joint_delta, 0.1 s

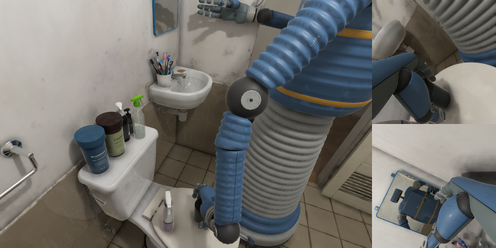R joints 161 128 -12 142 -39 35 -5, 563 -256 1249, 67 74 11, 74 -66 -8, 154, tips 26 -17 196, 37 167 199, 7 168 200, -22 168 194. L joints 38 24 -4 47 -72 73 -22, 300 452 471, 33 -10 -94, -23 96 -18, 97, tips 27 -14 198, 37 -137 200, 7 -136 199, -22 -137 194. Torso joints 447. Camera 253 954 1330, 25 -77 -59, -93 -36 6

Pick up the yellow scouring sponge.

L525505497547498507475501t500500500i500500499m500500500r500500500
